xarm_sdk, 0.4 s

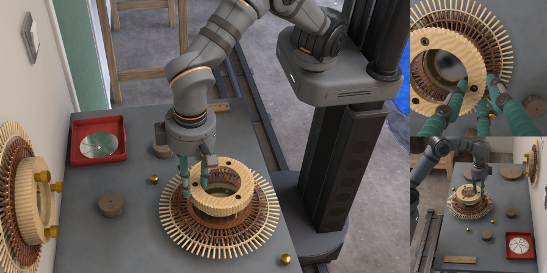R 473 384 135, 0 -1 -100, 50 87 0, 38. Camera 544 1011 886, -12 -71 -69, -99 16 0
arm.set_servo_cartesian([472.6, 384.1, 135.3, -179.8, 0.4, 150.0])
arm.set_gripper_position(252)

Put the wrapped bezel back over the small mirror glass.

arm.set_servo_cartesian([474.0, 385.4, 131.4, -180.3, 0.3, 149.9])
arm.set_gripper_position(187)
